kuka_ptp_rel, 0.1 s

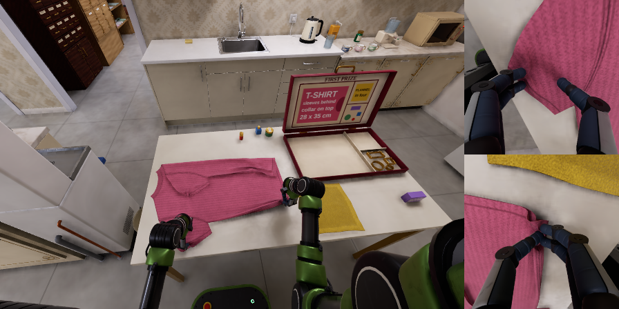R joints 17 -3 109 22 -73 146, 490 -304 45, 0 0 -100, -96 -29 0, 0, tips 0 -5 145, 12 6 147, -12 4 146. L joints -10 -23 123 6 -61 172, 378 159 27, 0 0 -100, 95 -30 0, 50, tips 0 34 145, 12 -33 147, -12 -33 147. Torso joints 644. Base. Head -6 49. Camera 110 -8 847, 66 -6 -75, -10 -100 0

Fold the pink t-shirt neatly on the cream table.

L: PTP_REL {A1 0.00, A2 -0.03, A3 -0.37, A4 0.02, A5 0.40, A6 -0.04}
L: GRIP(50.1)
